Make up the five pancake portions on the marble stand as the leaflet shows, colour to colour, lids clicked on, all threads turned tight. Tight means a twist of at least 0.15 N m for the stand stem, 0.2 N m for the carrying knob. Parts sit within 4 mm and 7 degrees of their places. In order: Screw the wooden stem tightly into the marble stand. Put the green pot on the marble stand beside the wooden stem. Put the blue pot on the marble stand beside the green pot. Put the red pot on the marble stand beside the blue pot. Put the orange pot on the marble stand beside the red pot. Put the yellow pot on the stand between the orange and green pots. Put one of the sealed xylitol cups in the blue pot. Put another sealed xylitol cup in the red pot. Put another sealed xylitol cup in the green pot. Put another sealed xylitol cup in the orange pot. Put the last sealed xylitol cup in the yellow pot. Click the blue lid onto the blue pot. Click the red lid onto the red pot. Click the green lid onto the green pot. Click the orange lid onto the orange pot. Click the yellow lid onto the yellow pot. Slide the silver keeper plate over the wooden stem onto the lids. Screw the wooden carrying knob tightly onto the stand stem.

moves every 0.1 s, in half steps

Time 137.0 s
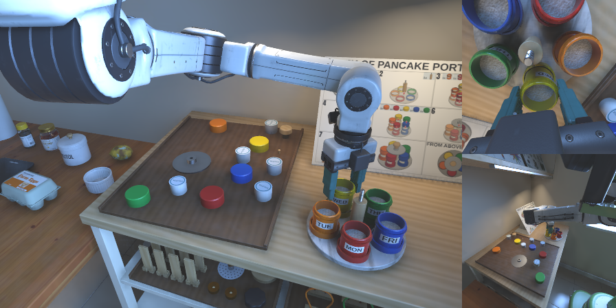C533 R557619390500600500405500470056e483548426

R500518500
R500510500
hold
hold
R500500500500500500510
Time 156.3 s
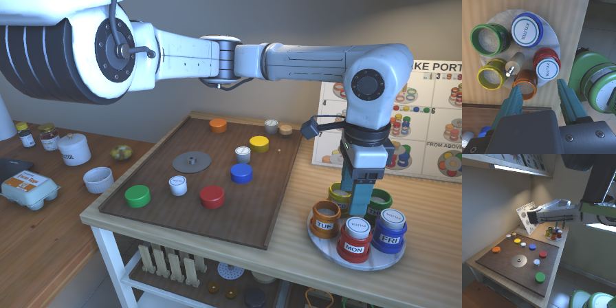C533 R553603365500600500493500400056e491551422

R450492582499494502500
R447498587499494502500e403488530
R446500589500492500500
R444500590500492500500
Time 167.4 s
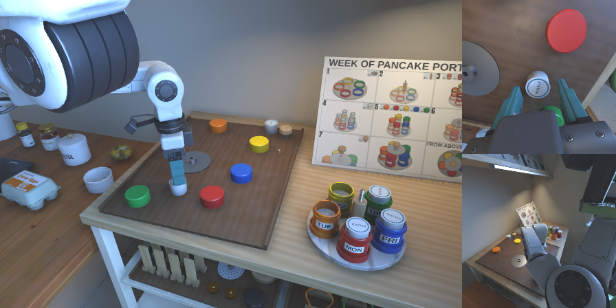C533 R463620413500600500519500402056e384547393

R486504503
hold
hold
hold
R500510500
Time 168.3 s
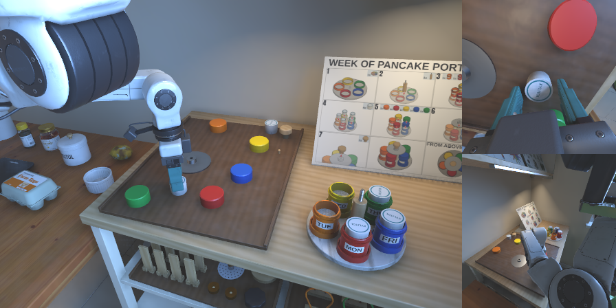C533 R462624413500600500519500402056e384550391

hold
hold
hold
R498500499500500500480
hold
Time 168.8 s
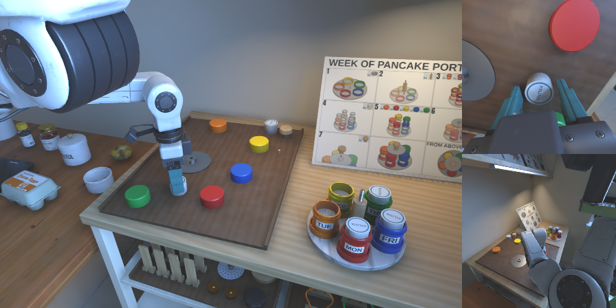C533 R462626413500600500519500402056e384550391

hold
hold
hold
hold
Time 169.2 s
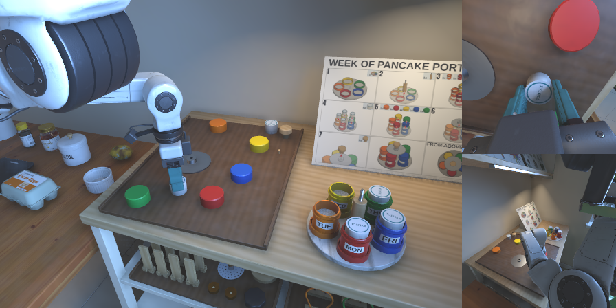C533 R462626413500600500519500402042e384550391

hold
hold
R500494500500500500493
R502486501500500500504
R508468498
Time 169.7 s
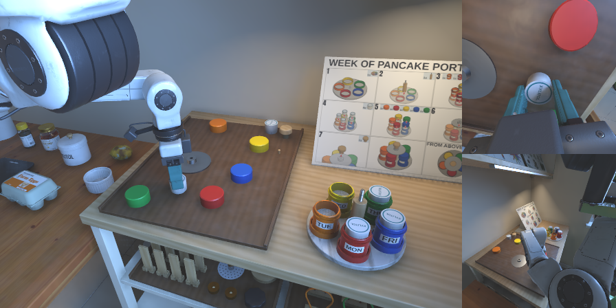C533 R462624413500600500519500402041e384550391

R520446491
R536430482e521472538
R560428473e541478560
R580442464e563496573
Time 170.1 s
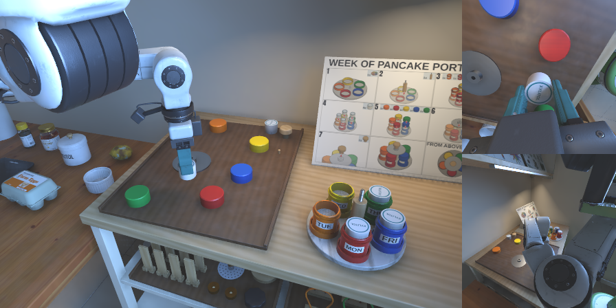C533 R472610409500600500519500402041e388545398

R593466458e585516579
R600486455500500500500e603528581
R601496456e616532575
R602500454e624532565
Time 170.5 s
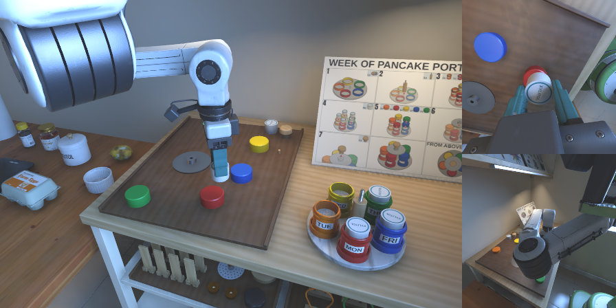C533 R492607400500600500519500402041e409549415

R600500455
R600500455
R600500455
R602500454
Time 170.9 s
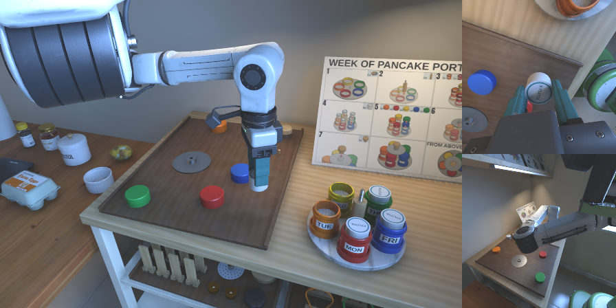C533 R511607391500600500519500402041e436556425

R602500454
R600500455e628508505
R600500455e623502497
R590500459e608502491
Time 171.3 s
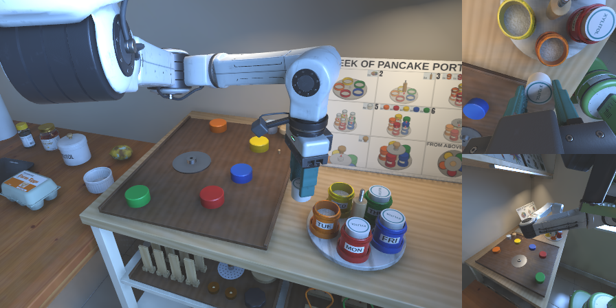C533 R535607380499600500519500402041e464558426

R575502466e585504486
R554502476
R532502486
R513502494
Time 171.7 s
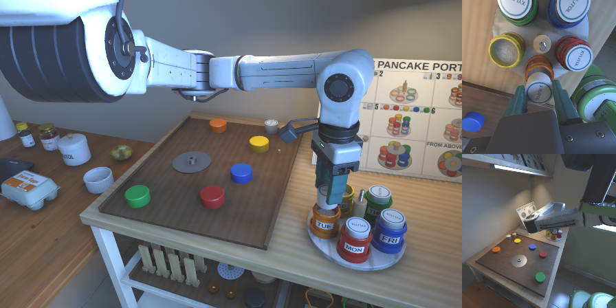C533 R545608376500600500519500402041e478559424

hold
hold
R500500500
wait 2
R498510499
R498522499
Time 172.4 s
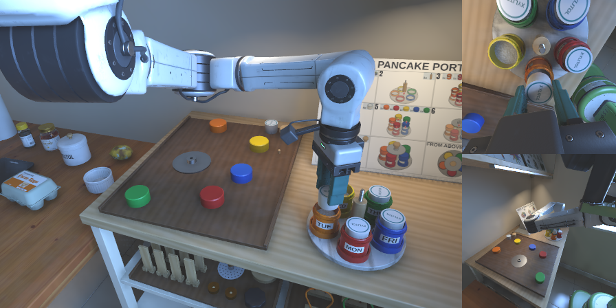C533 R545608376500600500519500402041e478559423

R500528500
R500528500
R500524500
R499520502
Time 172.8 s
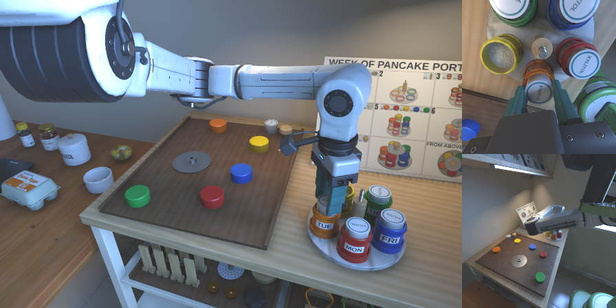C533 R545614376500600500519500402041e477562422

hold
R498504499
hold
hold
R500500500500500500515
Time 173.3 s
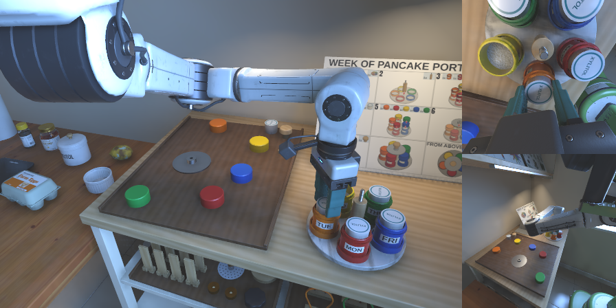C533 R545616376500600500519500402041e476563422

hold
hold
hold
hold
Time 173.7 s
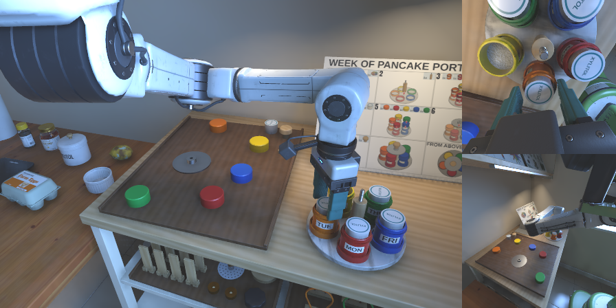C533 R545616376500600500519500402056e476563422

hold
R500494500
R500484500
R499476502
R498472508
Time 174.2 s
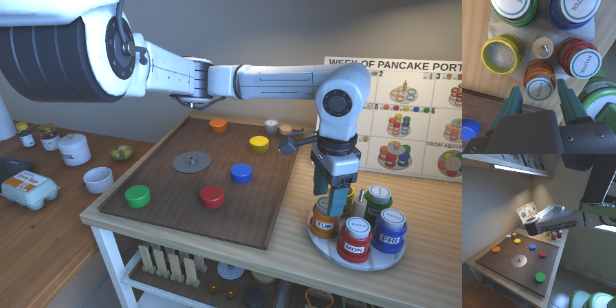C533 R545613376500600500519500402056e477562422

R495476527500502500500e487476513
R493486554500504500500
R489496577500504500500
R486500597500506500500
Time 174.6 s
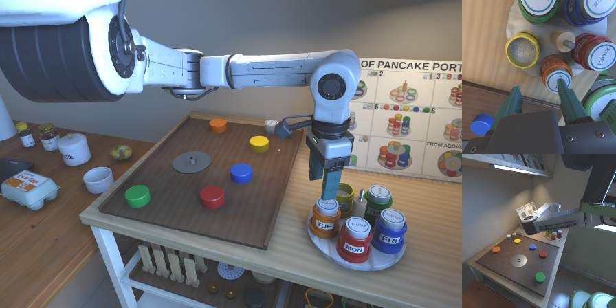C533 R544610386500600500517500401056e471558426

R483500606500506500500
R483500609500506500500
R483498609500508500500e456474511
R482498611502508501500e463472511
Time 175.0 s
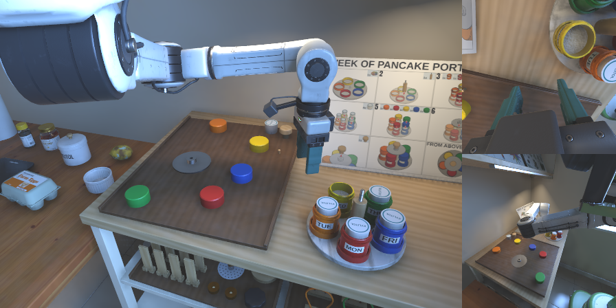C533 R540610409500600500512500401056e460554428

R482500611502506501500e470478507
R483500609500506500500e475482506
R485498610500506500500
R483498609501506498500
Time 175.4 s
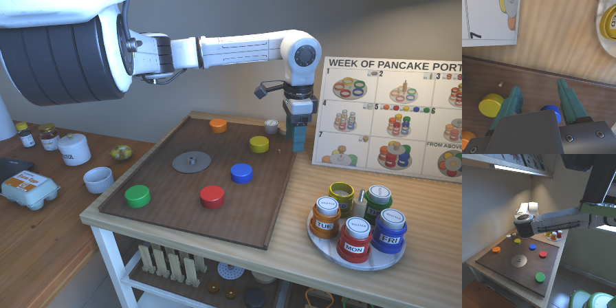C533 R537610430500600499507499400056e454550429

R483498609503508499500
R482500611502508501500
R485502610500506500500e511480504
R483506609501506498500
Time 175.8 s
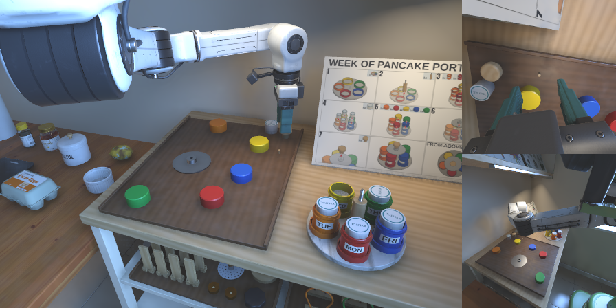C533 R533610454500600499502499400056e455547430

R484514607503506499500
R486532604502506501500
R487540595502506501500
R488540582503506499500
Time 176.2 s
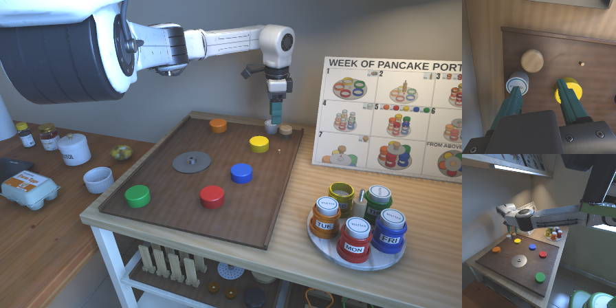C533 R530616479500600499497499400056e464546430

R492530560503504499500
R496516533
R501504514
hold
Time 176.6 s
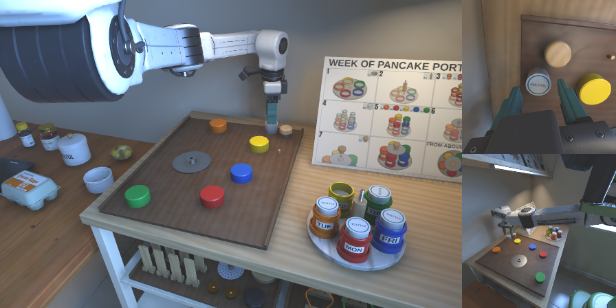C533 R528620487500600500495500400056e471547429

hold
hold
hold
R500510500
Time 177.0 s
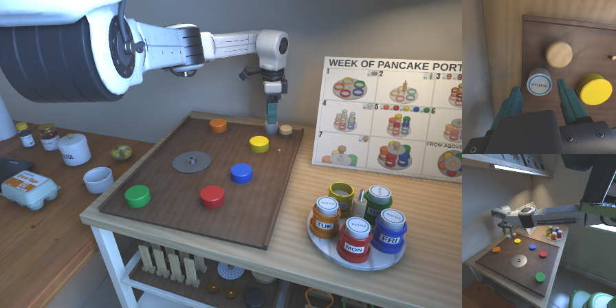C533 R528620487500600500495500400056e471547429

R498522499
R499528497
R501526498
R501516498
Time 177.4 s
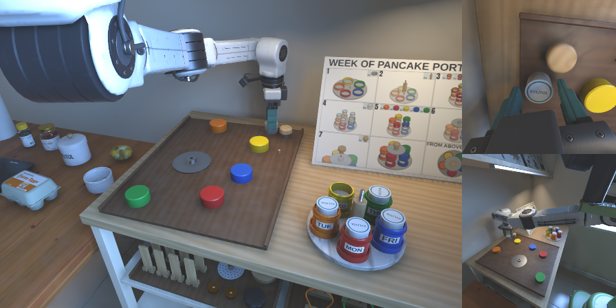C533 R528626487500600500495500400056e473549428

hold
hold
hold
R500498500500502500480
hold
